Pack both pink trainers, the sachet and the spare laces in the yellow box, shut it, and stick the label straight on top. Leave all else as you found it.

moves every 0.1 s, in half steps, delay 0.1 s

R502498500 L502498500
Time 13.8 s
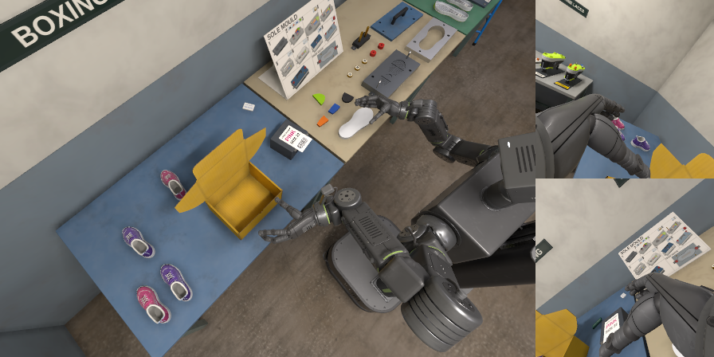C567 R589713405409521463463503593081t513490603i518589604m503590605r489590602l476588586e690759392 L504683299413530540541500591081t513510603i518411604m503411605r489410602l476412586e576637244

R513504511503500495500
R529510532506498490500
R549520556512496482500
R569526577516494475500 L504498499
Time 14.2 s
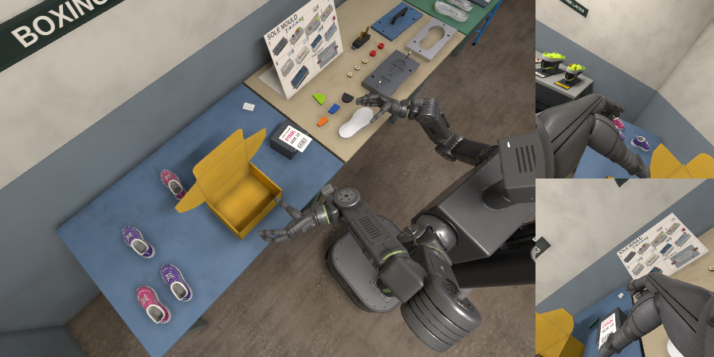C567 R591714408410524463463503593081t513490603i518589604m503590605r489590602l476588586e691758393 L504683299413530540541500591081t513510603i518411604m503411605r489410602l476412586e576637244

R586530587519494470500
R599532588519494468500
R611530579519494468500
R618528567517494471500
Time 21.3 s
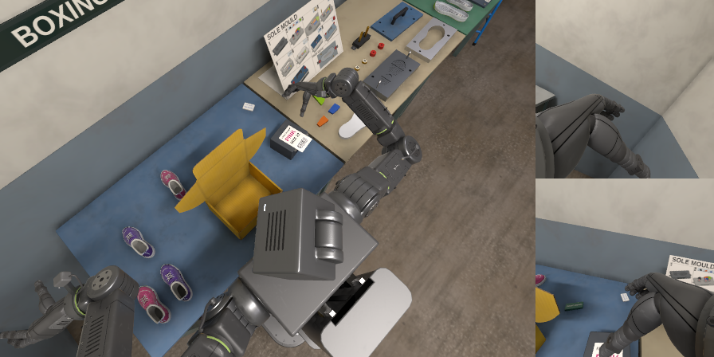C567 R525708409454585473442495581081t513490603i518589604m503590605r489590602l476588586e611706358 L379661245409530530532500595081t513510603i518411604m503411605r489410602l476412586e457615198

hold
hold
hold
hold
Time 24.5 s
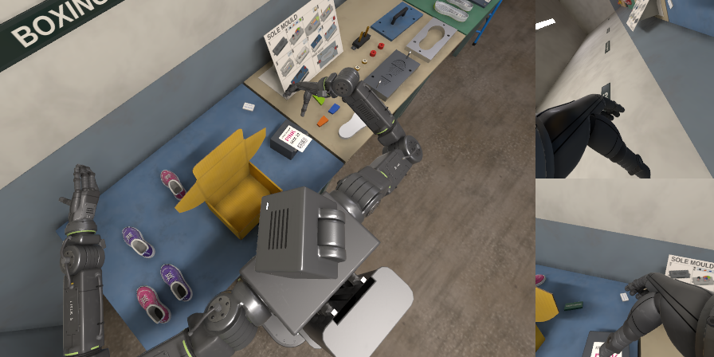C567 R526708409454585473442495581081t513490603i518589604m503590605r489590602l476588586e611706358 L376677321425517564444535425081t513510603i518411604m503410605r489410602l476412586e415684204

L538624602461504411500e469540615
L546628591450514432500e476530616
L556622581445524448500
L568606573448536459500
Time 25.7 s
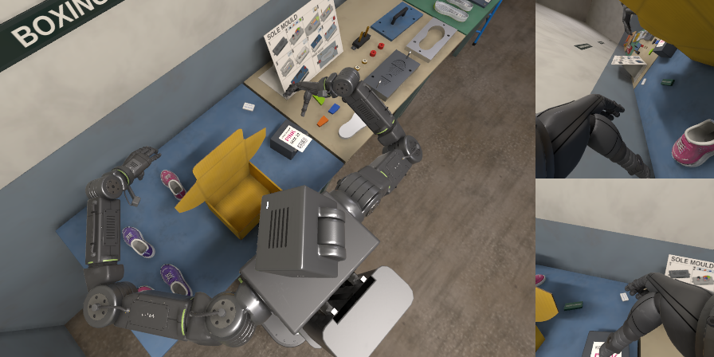C567 R526709409454585473442495581081t513490603i518589604m503590605r489590602l476588586e611706358 L404719353491592538442526423081t513510603i518411604m503410605r489410602l476412586e408692248

L511500501499506496500
hold
hold
hold
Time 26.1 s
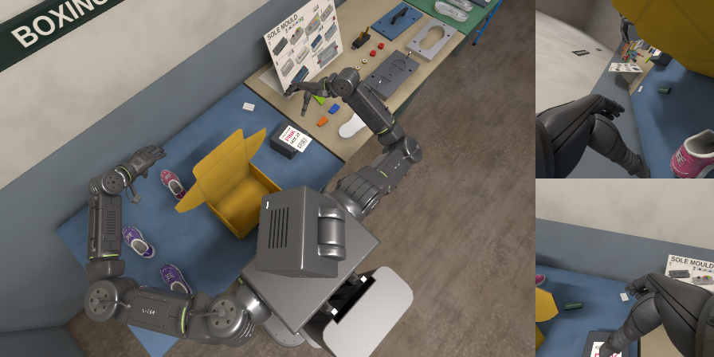C567 R526708409454585473442495581081t513490603i518589604m503590605r489590602l476588586e611706358 L407719354496593537439527426081t513510603i518411604m503410605r489410602l476412586e408692250

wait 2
L501498496
L500496494
hold
L501498496
hold
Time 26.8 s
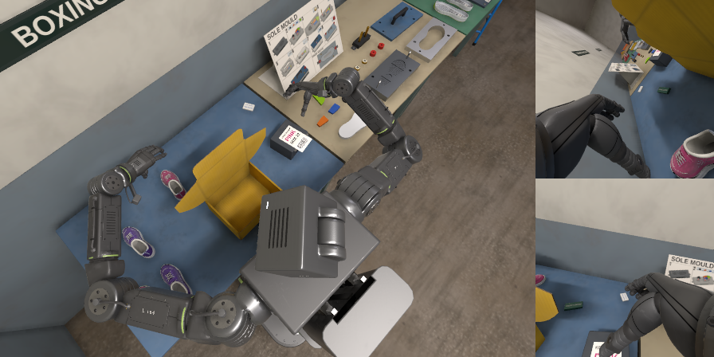C567 R526709409454585472442495581081t513490603i518589604m503590605r489590602l476588586e611706358 L407719354496593537439527426081t513510603i518411604m503410605r489410602l476412586e408692250

hold
L501520498498506500500t500496501i500504501m500505500r500505500l500503502
L501542498495512503500t500491502i500505501m500503500
L502570500493518504500t500499500i500501500r500501500l500501501
L502586500489522505500t500499500i500501500m500502500r500501500l500501501
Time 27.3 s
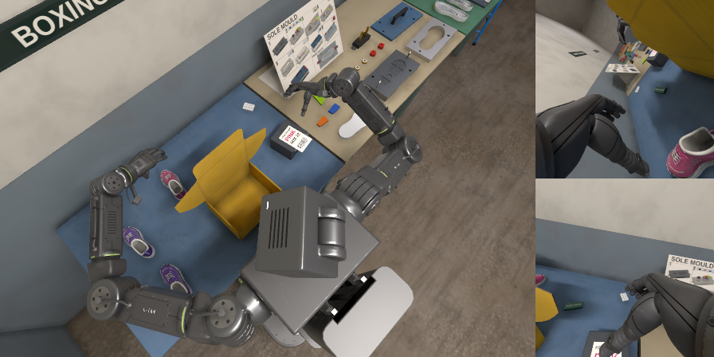C567 R526708409454585472442495581081t513490603i518589604m503590605r489590602l476588586e611706358 L407723354497593536436525428078t513505605i518415605m503414605r490414602l476415587e409693251

L504592499489524505500
L504588499489524505500
L503576497491520504500
L501560498493516504500
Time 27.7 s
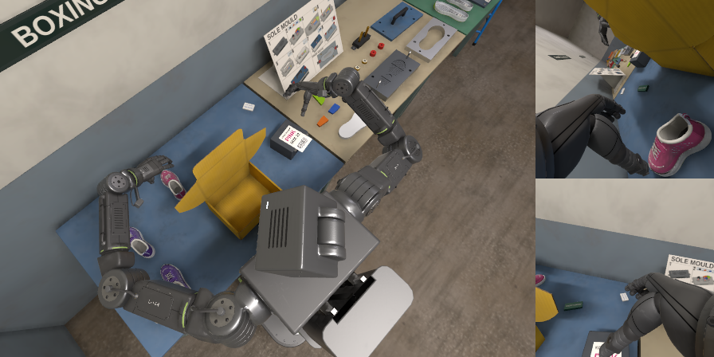C567 R526709409454585473442495581081t513490603i518589604m503590605r489590602l476588586e611706358 L408736354498595531427520434078t513506604i518415605m503415605r490415602l476415588e411698256

L501538498
L501518498499506502500
hold
hold
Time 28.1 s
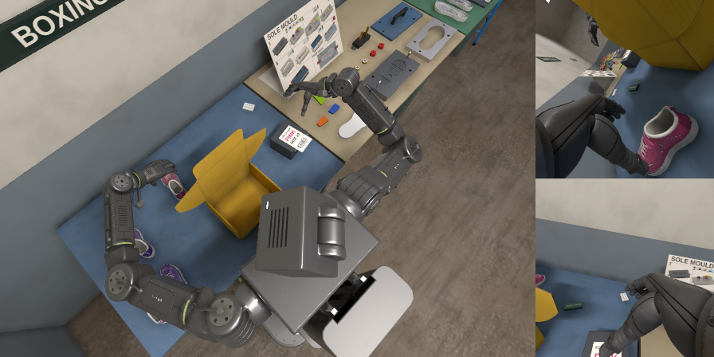C567 R526709409454585472442495581081t513490603i518589604m503590605r489590602l476588586e611706358 L408744354499596528422517439078t513506604i518415605m503415605r490415602l476415588e413701260

hold
L500522502500502500500t500497500i500503500m500503500r500503500
L500548508t500494500i500506500m500505500r500505500l500502501
L501568510500504500500m500505500r500505500e521522534
L501576510t500495500i500505500m500505500r500505500e523524535
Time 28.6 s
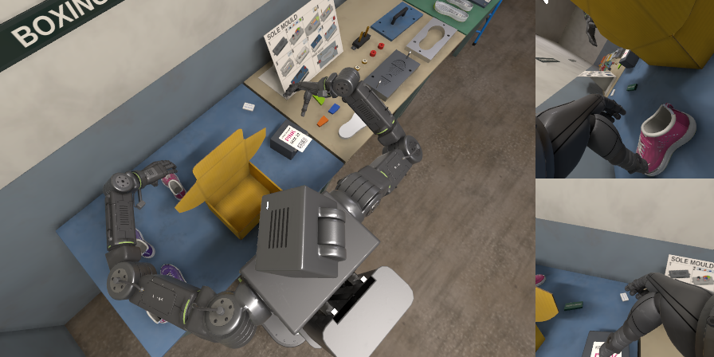C567 R526708409454585472442495581081t513490603i518589604m503590605r489590602l476588586e611706358 L408747355499596528422517440072t513503604i518419605m503418605r490417602l476416588e414702262

L501572506t500495500i500505500m500505500r500505500l500502501
L500562502t500494500i500505500m500505500r500505500
L500540500t500494500i500505500m500505500r500505500l500502501
Lt500495500i500505500m500505500r500505500l500503501
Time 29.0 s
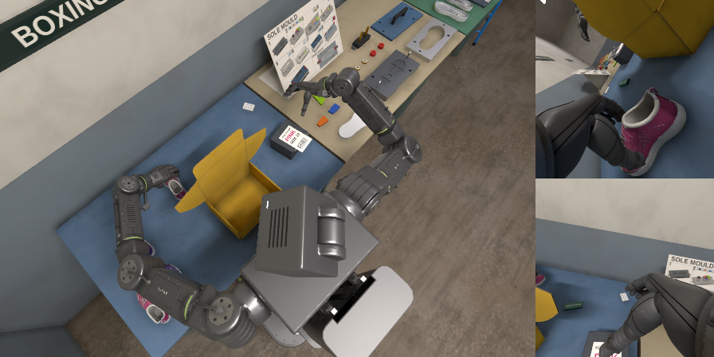C567 R526709409454585472442495581081t513490603i518589604m503590605r489590602l476588586e611706358 L408759356500596528421517441059t513496604i518425605m503424605r490424602l476418589e418706266

Lt500495500i500505500m500505500r500505500l500503501
Lt500496500i500505500m500505500r500505500l500503501
Lt500496500i500505500m500505500r500505500l500505502
Lt500496500i500505500m500505500r500505500l500509501
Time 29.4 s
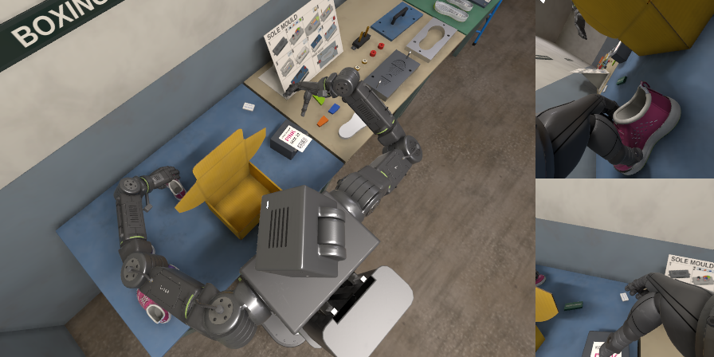C567 R526709409454585472442495581081t513490603i518589604m503590605r489590602l476588586e611706358 L408761357499596528421517441047t513490604i517431605m504430605r490430602l477422590e419707267

Lt500496500i500505500m500505500r500505500
Lt500496500i500505500m500505500r500505500
Lt500501500i500499500m500505500r500505500l500505500
Li500501500m499500500r500505500l500507500
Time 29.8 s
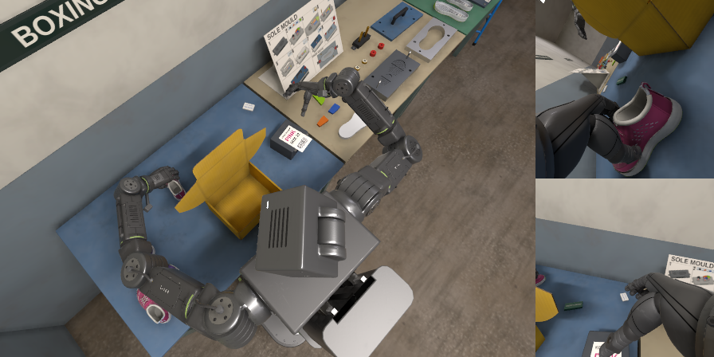C567 R526709409454584472442495581081t513490603i518589604m503590605r489590602l476588586e611706358 L408761357499596528421517441040t513488605i518435605m504436605r490436602l477431591e419707267

Lt500493499i500504499m500501499r500504500l500508500
Lt501484498i500508499m500502499
Lt501480497i500509499m500505499
Lt501482497m500505499r500503499
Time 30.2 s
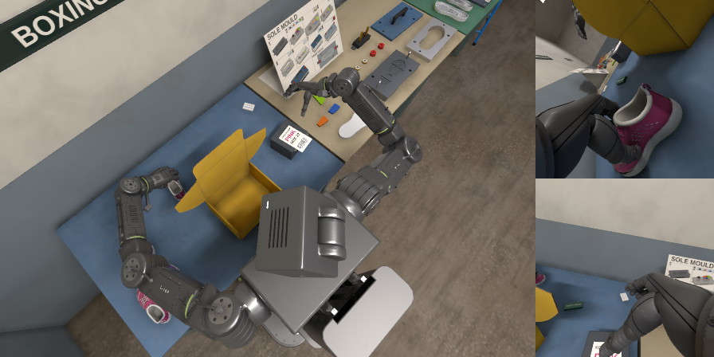C567 R526709409454585472442495581081t513490603i518589604m503590605r489590602l476588586e611706358 L408761357499596528421517441039t513488604i518436605m503437605r490440602l477438591e419707267

Lt501482496i500512498m500507498l500502500
Lm500508498l500503500
hold
hold
L499472494
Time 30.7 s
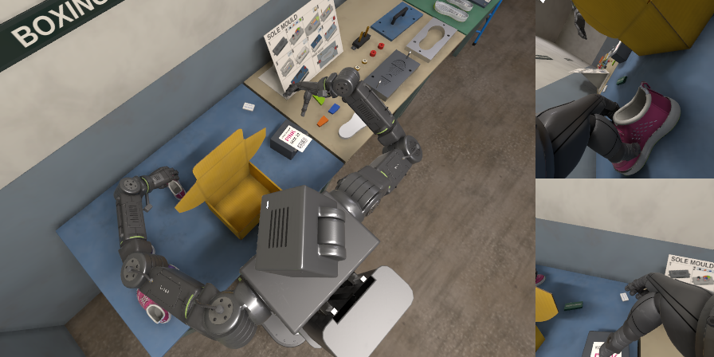C567 R526709409454585472442495581081t513490603i518589604m503590605r489590602l476588586e611706358 L408761357499596528421517441034t513485604i518437605m503438605r490442602l477442591e419707267

L493446489
L484422477
L472414464
L454422441
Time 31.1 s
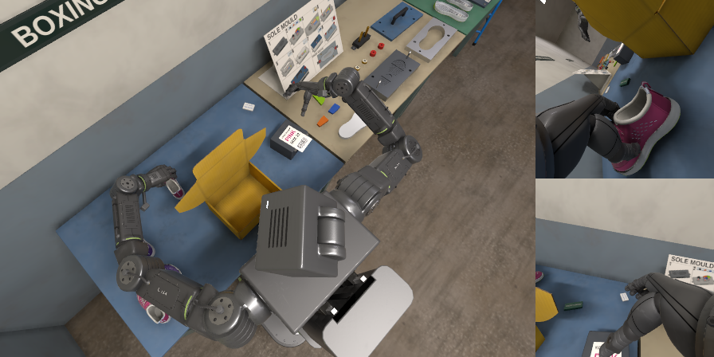C567 R526709409454584472442495581081t513490603i518589604m503590605r489590602l476588586e611706358 L407755356499596528421517441033t513484604i518438605m503439605r490442602l477442591e416705265

L439434423e469466442
L432452410e474470437
L431464408
L440472420
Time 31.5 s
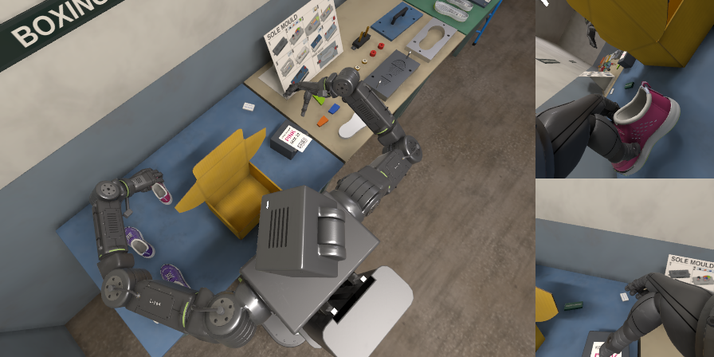C567 R526709409454584472442495581081t513490603i518589604m503590605r489590602l476588586e611706358 L398744345499596528421517441033t513484604i518438605m503439605r490442602l477442591e411699255

L451480436
L469488458
hold
Lt499483496i499511498m501505499
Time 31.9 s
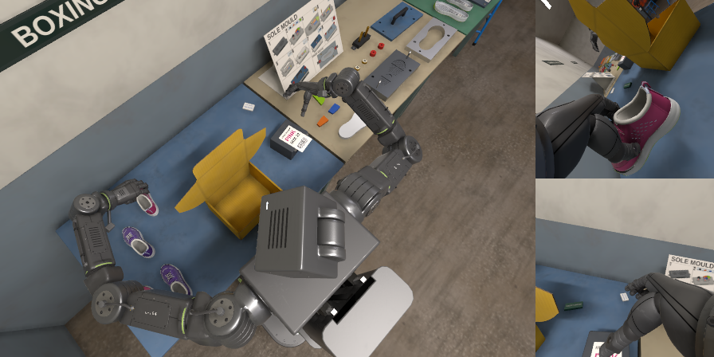C567 R526708409454585472442495581081t513490603i518589604m503590605r489590602l476588586e611706358 L389740334499596529421517441033t513484604i518438605m503439605r490442602l477442591e409697248

hold
L501498498
hold
B498497503
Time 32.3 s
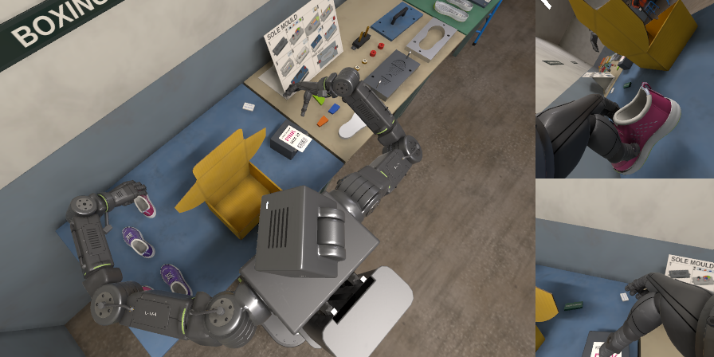C567 R526709409454585472442495581081t513490603i518589604m503590605r489590602l476588586e611706358 L389740333499596528421517441033t512484604i518438605m504439605r490442602l477442591e409697248

B494490514
B488479529
B483467543
Lt502483497 B478457554
